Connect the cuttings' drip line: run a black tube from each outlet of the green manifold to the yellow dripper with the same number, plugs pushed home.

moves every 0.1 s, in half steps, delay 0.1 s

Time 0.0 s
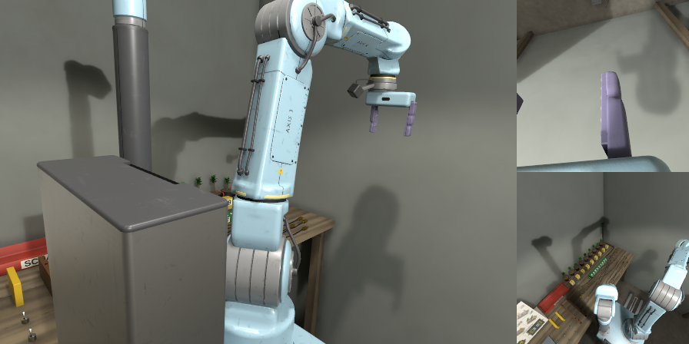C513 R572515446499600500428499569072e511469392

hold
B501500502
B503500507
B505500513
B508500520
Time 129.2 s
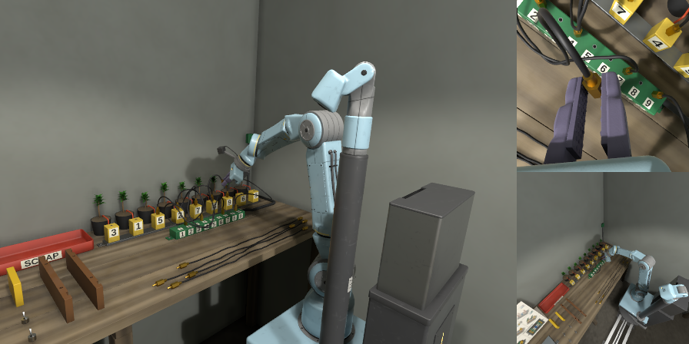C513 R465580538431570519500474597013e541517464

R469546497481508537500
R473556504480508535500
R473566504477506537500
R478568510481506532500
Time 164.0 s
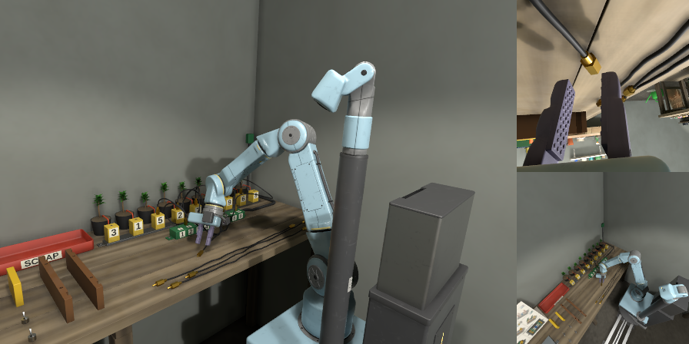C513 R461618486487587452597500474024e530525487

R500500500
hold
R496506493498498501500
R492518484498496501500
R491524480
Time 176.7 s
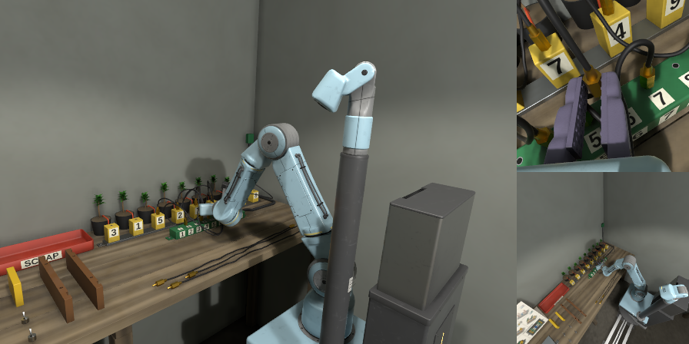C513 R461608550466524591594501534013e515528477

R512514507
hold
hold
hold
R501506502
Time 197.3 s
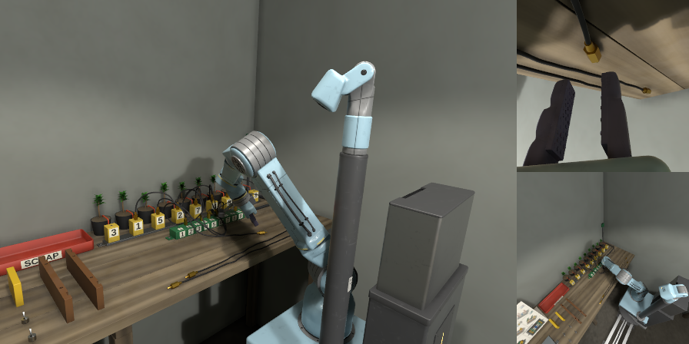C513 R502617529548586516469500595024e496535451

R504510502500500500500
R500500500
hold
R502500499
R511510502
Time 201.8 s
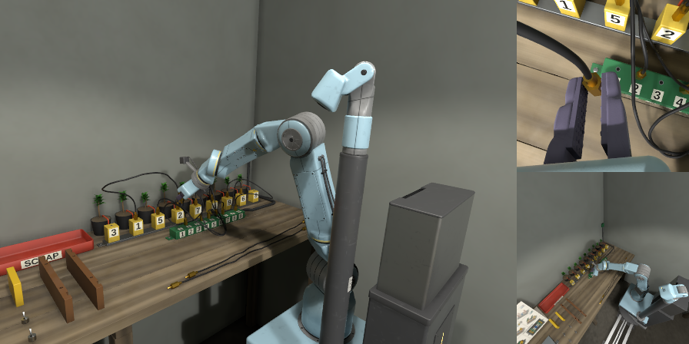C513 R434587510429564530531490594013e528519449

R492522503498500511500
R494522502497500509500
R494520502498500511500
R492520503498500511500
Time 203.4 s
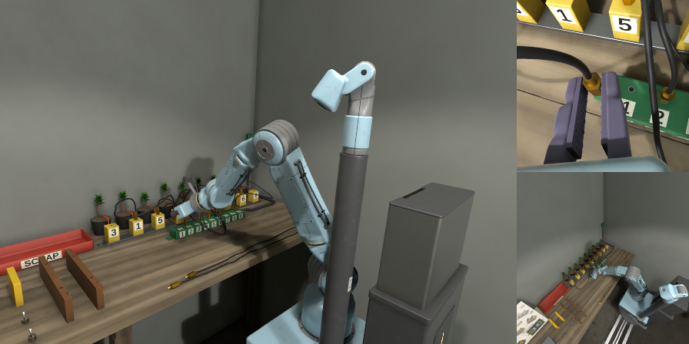C513 R429602512419550529534500594013e511525449

R502506525
R507516546
R505530540
R502538518
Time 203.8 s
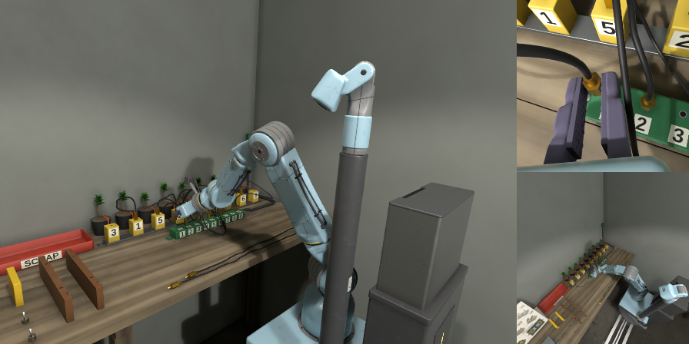C513 R429606519419550529534500594013e507528453

R501534504
R501526502
R501520502
R500518500
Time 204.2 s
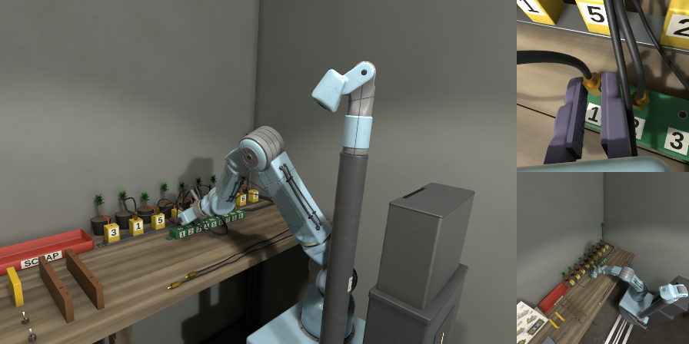C513 R429612520419550529534500594013e501531453

R500518500499502498500
R500524500
R500530500499500496500
R500532500498500494500
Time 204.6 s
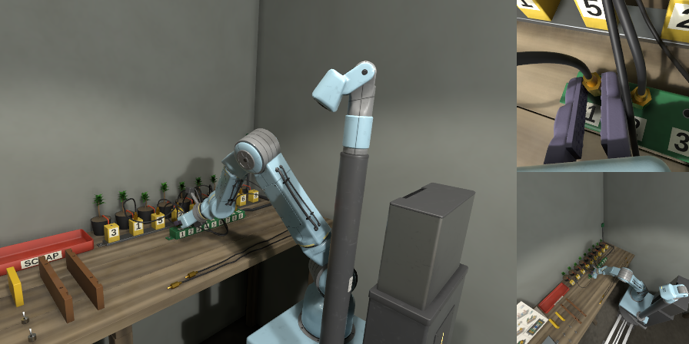C513 R429614520418549529534501594013e499532453

R500534500
R500536500
hold
hold
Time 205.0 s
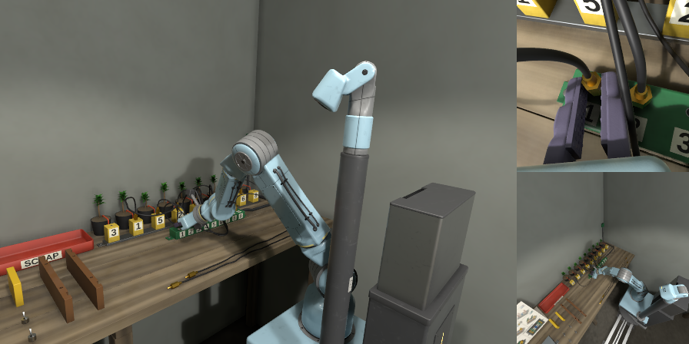C513 R429616520418549529534502594013e498533453

R500512500501500494500
R500502500502500496500
R500498500
R500496500
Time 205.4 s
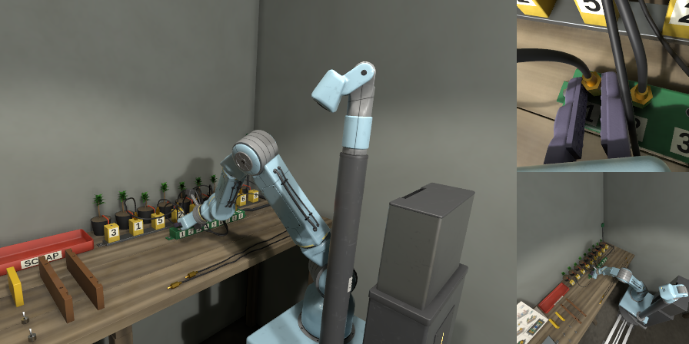C513 R429616520419550530534500594013e499533453

hold
hold
R500498500
R500500500500500500511
hold
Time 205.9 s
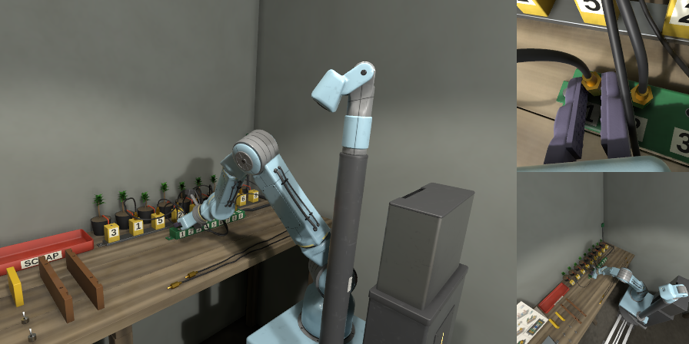C513 R429616520419550530534500594013e499533453

R502502499
hold
R503498498
R521482495
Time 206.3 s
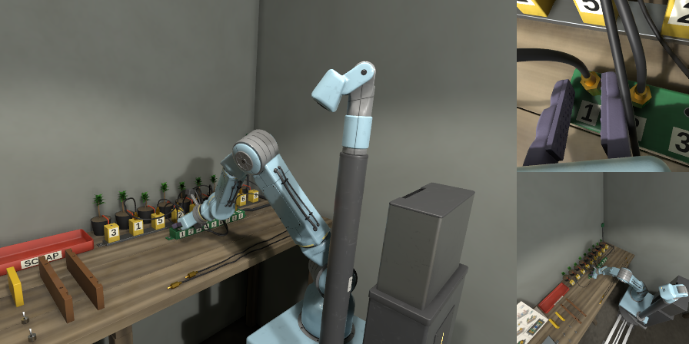C513 R430615520419550530535500594024e499533453

R540460492
R547428487
R542408484501498497500
R539398483503498493500
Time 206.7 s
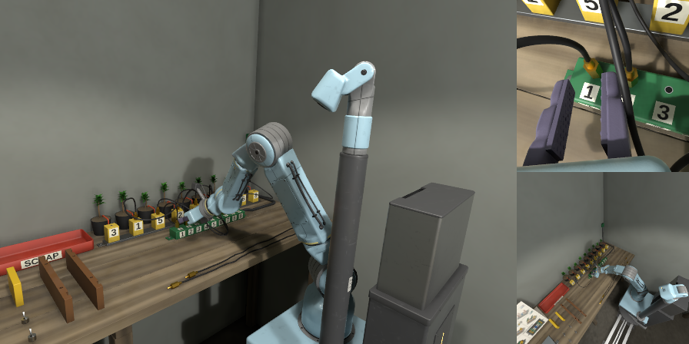C513 R437604517419551529534500594024e518522453

R532402486506498491500
R522426490506498491500
R518456498504500492500
R514474500504500492500
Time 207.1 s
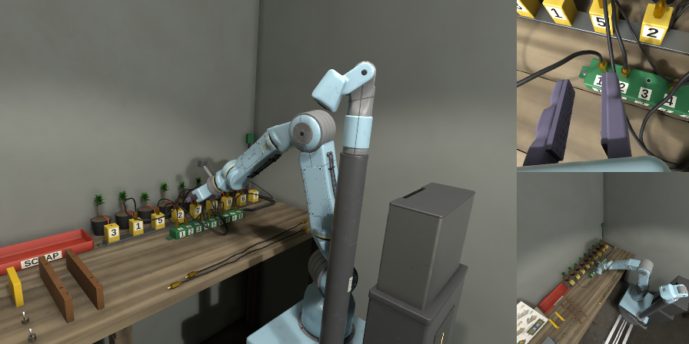C513 R444585515422554530532494594024e539516454

R513476498503498493500
R514474500503498493500
R514476500503498493500
R514476500504498495500
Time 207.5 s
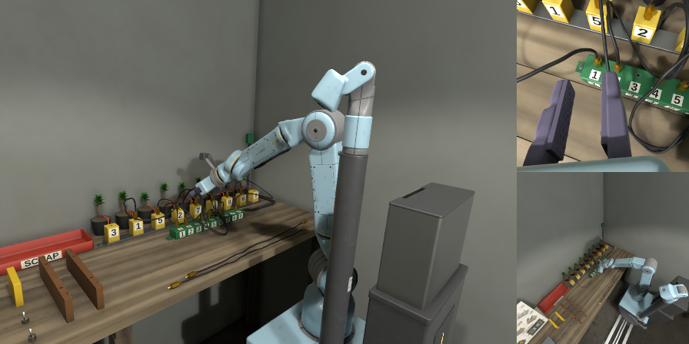C513 R447580515424557531531489595024e546515455

R514478500504498492500
R525482505505498489500
R535490512507496486500
R540494516508496483500
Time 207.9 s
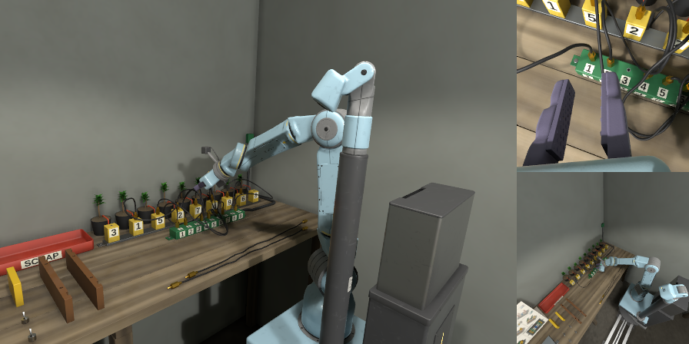C513 R452575516427561532528484595024e552515456

R539494515508494483500
R540492516509494482500e519500492
R553500525510494476500
R586510541517490462500
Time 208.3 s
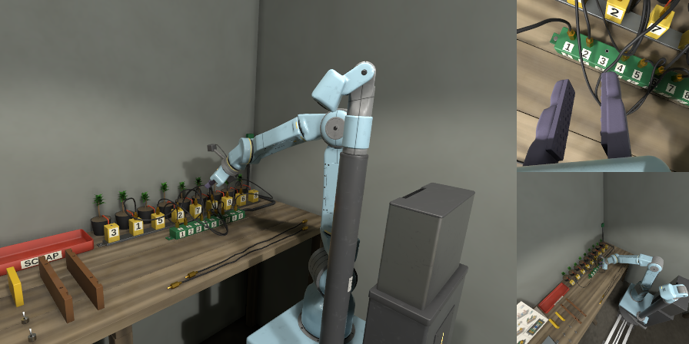C513 R460574519434567533521475594024e557515455

R609516550520484455500
R610520551519482453500
R612520555516482453500
R612518555513482452500
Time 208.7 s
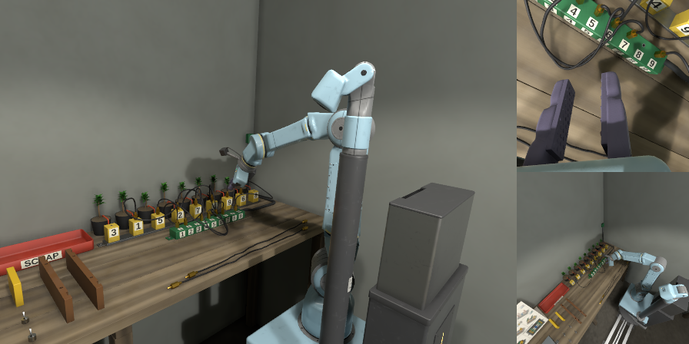C513 R483577530454580538499457590024e561515455

R612518552511480452500
R614518553510478450500
R611520553507478449500
R611524550504478449500
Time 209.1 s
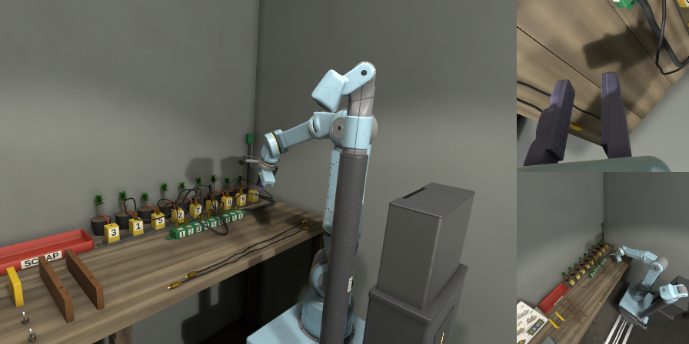C513 R508581543479589541469455583024e560515456

R607534548501476448500
R604550546499474445500
R589568539496474447500
R576586530492476450500e417512544
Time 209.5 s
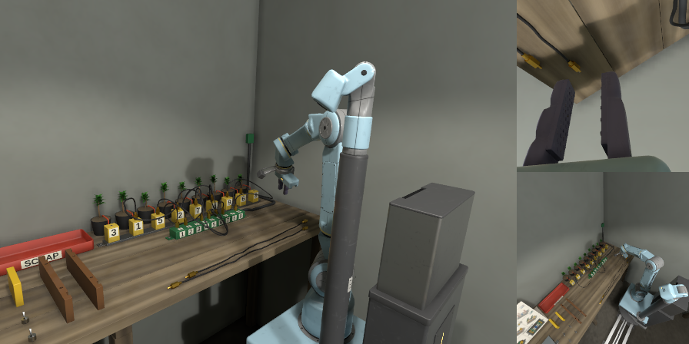C513 R530590553507591540439472574024e550515461

R567596524492478452500e405520552
R558596521492482460500
R551586518494488473500
R539570515498494487500
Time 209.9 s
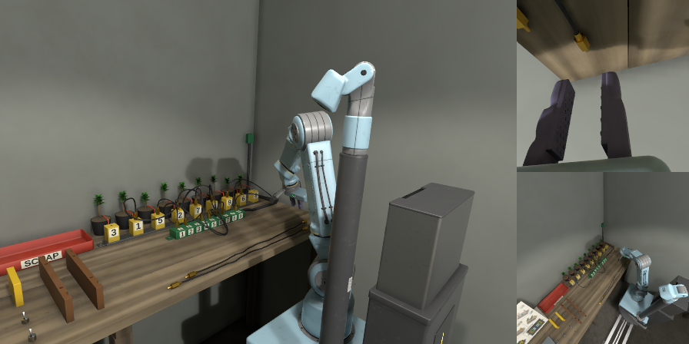C513 R545610559530588538424498565024e532520473

R524544508
R509520503
hold
hold
